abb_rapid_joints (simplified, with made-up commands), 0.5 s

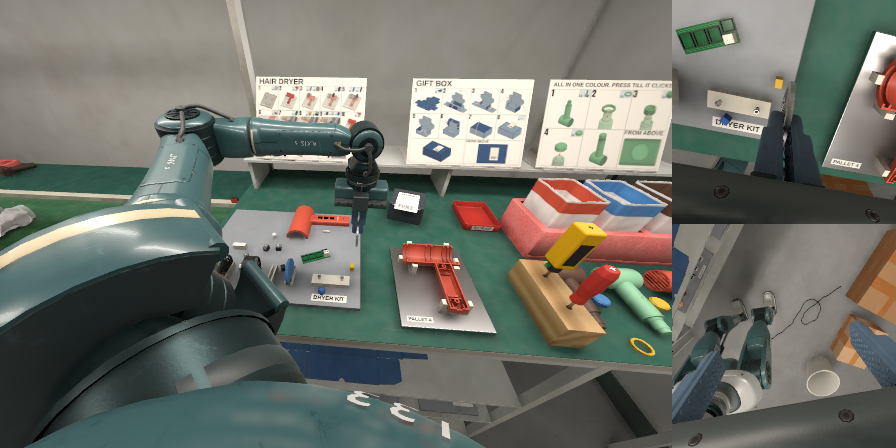R joints 5 119 30 122 -47 100 -138, 281 -308 374, 0 0 -100, 0 -100 0, 110. L joints 108 69 -108 110 -84 87 -99, 416 335 166, -2 -1 -100, 66 -75 -1, 4. Torso joints 501. Base. Head 47 39. Camera 88 63 520, 53 57 -63, 73 -68 0
T_ROB_R: MoveAbsJ [4.6,119.3,29.8,121.6,-46.5,99.8,-137.6], v10, fine, tool0;
T_ROB_R: g_MoveTo 110.0;
T_ROB_L: MoveAbsJ [107.6,69.0,-107.7,109.5,-83.6,87.3,-99.3], v10, fine, tool0;
T_ROB_L: g_MoveTo 4.0;
Set_torso [500.9];
Set_base [0.0,0.0,0.0];
Set_head [46.9,39.0];

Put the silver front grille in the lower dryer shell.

T_ROB_R: MoveAbsJ [4.6,119.2,29.7,121.9,-46.6,99.7,-137.4], v10, fine, tool0;
T_ROB_L: MoveAbsJ [102.4,47.8,-105.2,89.1,-81.2,84.7,-98.4], v300, fine, tool0;
T_ROB_L: g_MoveTo 0.0;
Set_torso [502.4];
Set_base [-0.1,0.0,0.0];
